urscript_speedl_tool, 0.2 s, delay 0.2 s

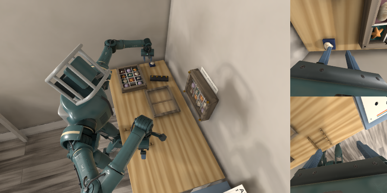R -3 859 374, 0 100 0, -4 0 -100, 110. L 25 1092 1287, 3 98 18, -100 2 5, 46. Base. Camera 1180, 0 78 62, 100 0 0

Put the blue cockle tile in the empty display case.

speedl(in_tool([0.000, 0.000, 0.000, 0.00, 0.00, 0.00]), a=5) # right
rq_move(0) # right
speedl(in_tool([-0.034, -0.037, 0.034, 0.08, -0.06, 0.37]), a=5) # left
rq_move(148) # left
set_base([0.000, 0.000, 0.00])
